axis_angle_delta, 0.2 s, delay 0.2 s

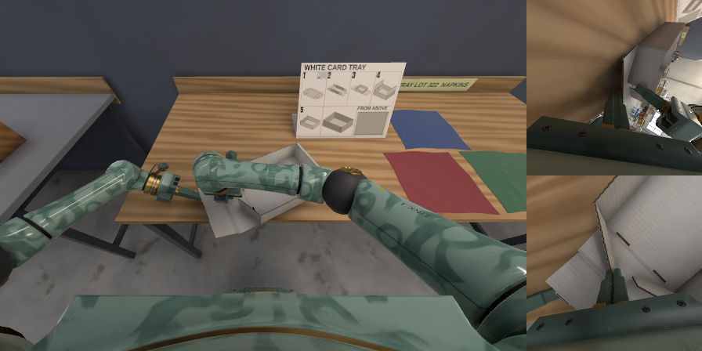R 427 114 52, 25 -2 -97, -8 -100 0, 2. L 428 225 42, -2 -84 -55, -1 -55 84, 0. Base. Head 0 54. Camera 136 1 572, 58 0 -81, 0 -100 0

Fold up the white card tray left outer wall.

right position: 0.0 0.0 -0.8; rotation: 0.99 0.16 -0.01 0.5; gripper: 0.3
left position: 0.0 0.0 0.0
base: 0.0 0.0 0.0
